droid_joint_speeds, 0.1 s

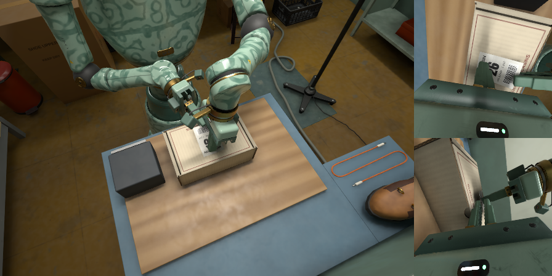R joints 15 11 -54 110 -36 -58 -12, 480 9 114, 97 23 -12, 12 2 99, 8. L joints 62 4 -48 74 86 -118 -4, 556 5 111, 14 -22 -97, -99 2 -14, 0. Torso joints 368. Base. Camera 800 -97 635, -46 17 -87, 38 92 -2

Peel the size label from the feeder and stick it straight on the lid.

[-0.20, 0.09, -0.04, 0.29, -0.05, -0.11, -0.05, 0.92, 0.00, 0.00, 0.00, 0.00, 0.00, 0.00, 0.00, 1.00, 0.000, 0.000, 0.000, 0.00]
